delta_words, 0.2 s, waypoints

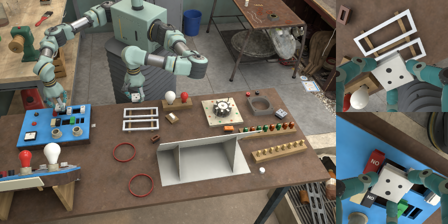R -561 1000 975, 2 100 -1, 99 -2 14, 49, tips 0 -30 146, 29 17 146, -29 17 147. L -149 903 949, 0 100 0, -99 0 -12, 49, tips 0 30 146, 29 -17 147, -29 -16 147. Base. Camera 1903, 0 73 68, 100 -1 0

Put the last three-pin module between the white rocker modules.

R down 1 close 15t500510497i485492495m515492494 L right 0 close 15t500490497i484509495m516509494 B500500500
